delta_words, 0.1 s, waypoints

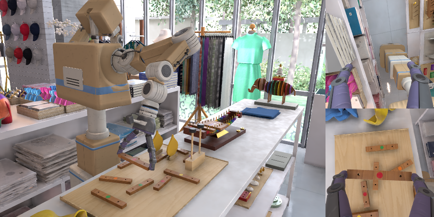R -89 387 810, -27 91 -30, -73 1 69, 126, tips 0 -81 142, 0 80 142. L -300 243 1795, 0 100 0, 72 0 -69, 126, tips 0 75 146, 0 -74 147. Base. Camera 498, 0 25 97, 100 -1 0

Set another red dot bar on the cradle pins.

R right 31 up 21 away 45 cw 1t500515506i500477508 L right 0 tipaway 0 B501500500
